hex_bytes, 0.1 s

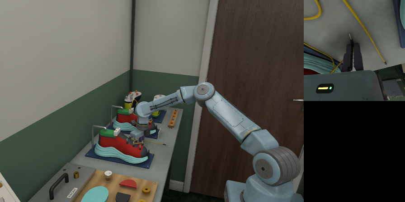R -15 618 1055, 0 100 0, 62 0 78, 4. Camera 630, 2 33 94, 100 -7 0

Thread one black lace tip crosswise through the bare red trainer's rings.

7FE8037E28118007B9FFF
